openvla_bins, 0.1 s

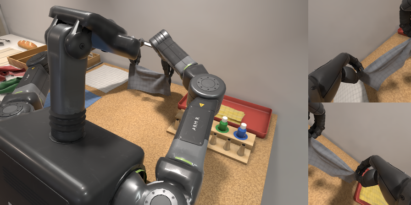R 65 -128 978, 1 79 61, 48 -54 69, 0, tips 16 42 123, 23 57 125, 6 57 125, -11 43 56, -22 42 51. L -101 -196 1072, 2 79 61, -60 50 -63, 0, tips 17 -46 122, 23 -58 125, 7 -56 124, -10 -43 56, -22 -42 51. Base. Camera 1380, 3 -83 -56

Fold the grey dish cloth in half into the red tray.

130 123 125 129 129 127 0 128 128 128 128 128 128 128 128 128 128 128 128 128 128 128 129 123 126 130 128 127 0 128 128 128 128 128 128 128 128 128 128 128 128 128 128 128 128 128 128
